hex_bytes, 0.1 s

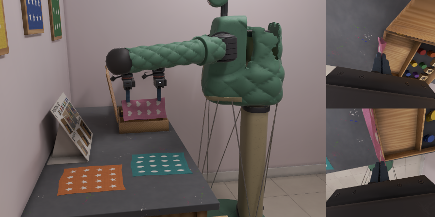R -29 427 1937, 1 100 0, -16 0 99, 2. L -210 428 1907, 0 100 -1, -16 1 99, 2. Base. Camera 635, 0 24 97, 100 1 0

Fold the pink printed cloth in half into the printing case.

801878828800800800FEA80587482A800800800FFF800800800
